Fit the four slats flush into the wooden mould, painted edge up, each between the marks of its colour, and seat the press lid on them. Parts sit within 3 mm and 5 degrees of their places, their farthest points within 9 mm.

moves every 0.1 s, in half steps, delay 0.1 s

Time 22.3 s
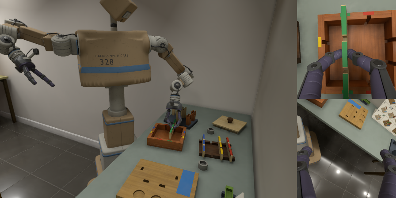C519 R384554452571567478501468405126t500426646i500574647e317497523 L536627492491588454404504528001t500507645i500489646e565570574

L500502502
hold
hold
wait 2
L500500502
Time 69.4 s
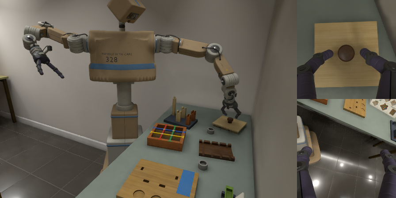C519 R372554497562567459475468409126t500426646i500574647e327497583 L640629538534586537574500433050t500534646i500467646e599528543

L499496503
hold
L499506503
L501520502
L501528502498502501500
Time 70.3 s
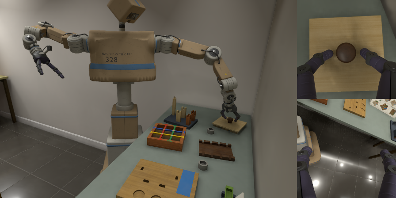C519 R372554497562567459475468409126t500426646i500574647e327497583 L640636539534587536573500432050t500534646i500467646e597532540

L498500501
hold
hold
L499498503
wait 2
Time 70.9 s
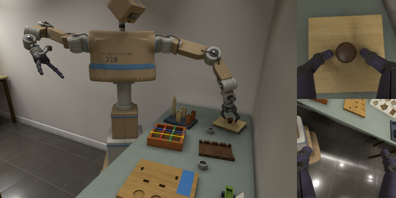C519 R372554497562567459475468409126t500426646i500574647e327497583 L640636539534587536573500432050t500534646i500467646e597532540

hold
Lt500495500i500505500
hold
Lt500495500i500505500
Lt500495500i500505500
Lt500495500i500505500
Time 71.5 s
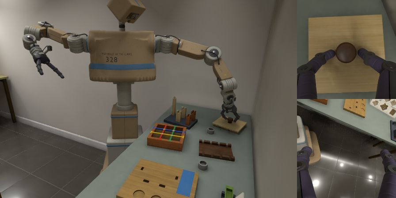C519 R372554497562567459475468409126t500426646i500574647e327497583 L640636539534587536573500432040t500528646i500472646e597532540

Lt500495500i500505500
Lt500498500i500499500
Lt500489496i500516495
Lt500478491i500532486
Lt500470486i500542478
L499494503
L499484503i500541478
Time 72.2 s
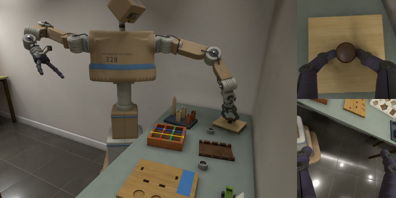C519 R372554497562567459475468409126t500426646i500574647e327497583 L640636539534587536573500432030t500523645i500476646e597532540

L499474503
L498474501
L498478501
L498482501
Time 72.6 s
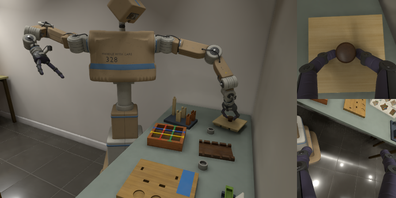C519 R372554497562567459475468409126t500426646i500574647e327497583 L640633539534587536573500432030t500523645i500476646e598530542

L498488501
hold
hold
hold
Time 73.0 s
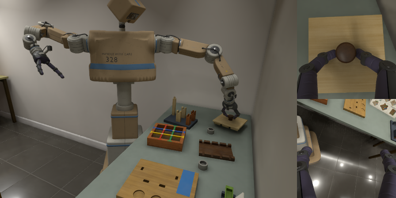C519 R372554497562567459475468409126t500426646i500574647e327497583 L640631538534587536573500432030t500523645i500476646e598529542

L496470500
L487444495500502500500
L466432475500510500500
L442438455502518499500
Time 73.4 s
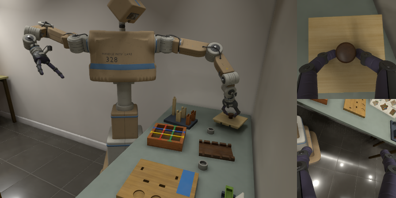C519 R372554497562567459475468409126t500426646i500574647e327497583 L638624537535587536572499431030t500523645i500476646e600524547

L427460440502524499500
L416480431502528499500
L411492429501528502500
L412494431501528502500e479498435
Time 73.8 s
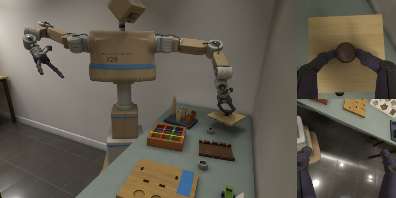C519 R372554497562567459475468409126t500426646i500574647e327497583 L625618525541586530560499420030t500523645i500476646e599523543

L410494432501528502500e472490425
L408494437500528500500e464490420
L404494443500528500500e457486418
L400496449500530500500e446484414
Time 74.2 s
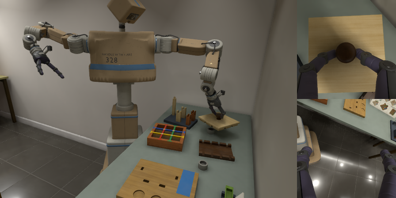C519 R372554497562567459475468409126t500426646i500574647e327497584 L603617509546586520539500408030t500523645i500476646e591521524

L399496456501530502500e439484417
L395496462501530502500e425486416
L392496470500530500500e418488420
L390498477500530500500e410492425
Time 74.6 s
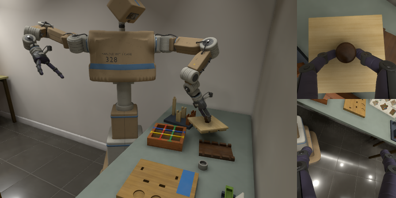C519 R372554497562567459475468409126t500426646i500574647e327497584 L584617500549586510521500402030t500523645i500476646e580518510

L388498482501528502500e395492432
L391498488501528502500e390490440
L390498492501528502500e384494451
L387500496501528502500e375496462
